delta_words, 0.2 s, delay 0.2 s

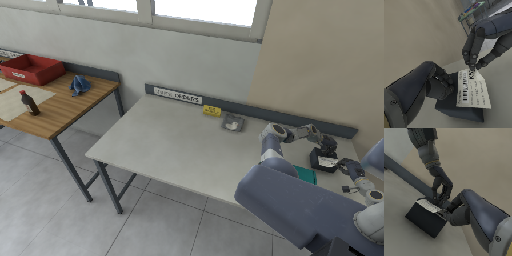R 827 827 666, 4 67 74, 4 -74 67, 0, tips 15 42 123, 17 52 125, 4 52 124, -13 47 122, -27 49 110. L 813 831 754, 34 94 -3, -94 34 -8, 3, tips 15 -38 124, 21 -56 126, 4 -56 125, -13 -56 122, -27 -59 109. Base. Camera 923, 2 66 75, 100 -4 0

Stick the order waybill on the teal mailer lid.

R right 2 up 1 away 1 tipnear 1 open 1t502518492i503484493m500497498r500500500l500500500 L down 7 near 1 tipaway 0 open 7t497507502i500500500m500500499r500500500l500500500 B500500500
